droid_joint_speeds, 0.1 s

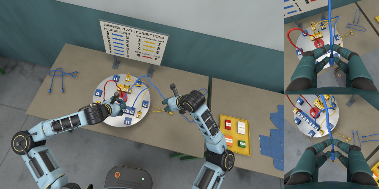R joints 88 34 -53 89 84 -103 107, 542 -123 1174, 27 28 -92, 59 -80 -7, 0, tips 18 -6 132, 19 9 131, -19 15 131, -19 -8 131. L joints 97 54 -72 120 81 -78 130, 502 119 1154, 55 -30 -78, -47 -88 1, 1, tips 19 8 131, 19 -9 131, -19 -11 131, -19 12 131. Torso joints 706. Base. Camera 217 16 1939, 42 0 -91, 15 -99 7

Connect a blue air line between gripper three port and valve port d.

[-0.41, 0.27, 0.17, 0.32, -0.12, 0.66, -0.38, 1.00, 0.000, 0.000, 0.000, 0.000, 0.000, 0.000, 0.000, 0.000, 0.000, 0.000, 0.000, 0.000, -0.28, 0.48, 0.09, 0.20, -0.02, 0.61, -0.51, 1.00, 0.000, 0.000, 0.000, 0.000, 0.000, 0.000, 0.000, 0.000, 0.000, 0.000, 0.000, 0.000, 0.000, 0.000, 0.000, 0.00]
